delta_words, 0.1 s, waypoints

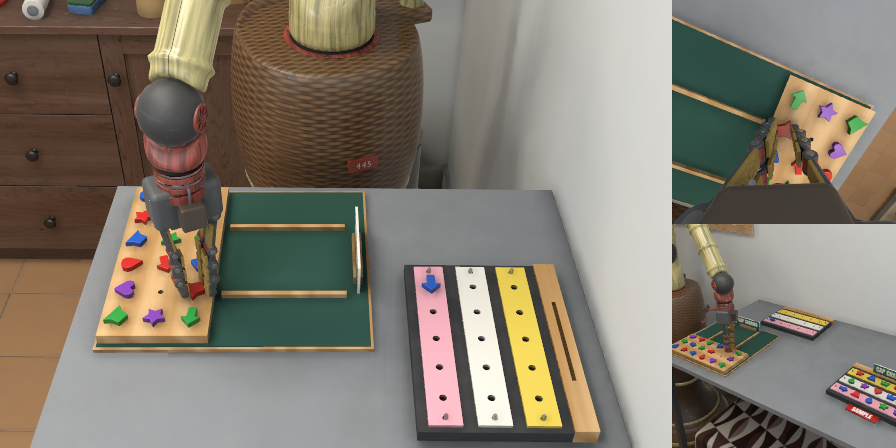R -192 824 868, 0 100 1, -90 0 -43, 21. Base. Camera 871, 0 64 77, 100 -1 0

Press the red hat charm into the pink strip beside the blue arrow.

R left 1 up 1 tipaway 0 close 8 B500500500
